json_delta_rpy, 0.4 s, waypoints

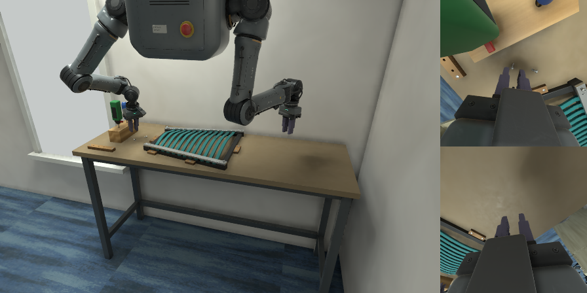R 301 -391 152, 0 0 -100, -61 -79 0, 23. L 287 444 73, 9 15 -98, 83 -55 -1, 21. Base. Camera -970 -414 641, 87 25 -42, 27 -96 0

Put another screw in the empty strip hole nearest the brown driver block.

{"right": {"position": {"x": 0.3, "y": -0.2, "z": 0.2}, "rotation": {"roll": -0.1, "pitch": -0.1, "yaw": 0.1}}, "left": {"position": {"x": -7.9, "y": -10.7, "z": -57.7}, "rotation": {"roll": -2.0, "pitch": 1.0, "yaw": 0.6}}, "base": {"forward": 0.0, "left": -0.1, "turn_left": 0.0}}
